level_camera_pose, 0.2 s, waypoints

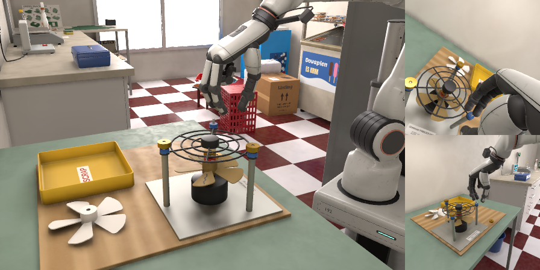R 70 247 808, 0 100 0, -96 0 -27, 30, tips 21 41 176, 34 92 178, 9 92 178, -14 58 94, -30 56 85. Base. Camera 1272, 0 37 93, 100 0 0
R517562452500600500404500473030t500500500i500500500m500500500r500500500l500500500 B500500500

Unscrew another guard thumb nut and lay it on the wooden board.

R521560437500600499404500470030t500499500l500500499
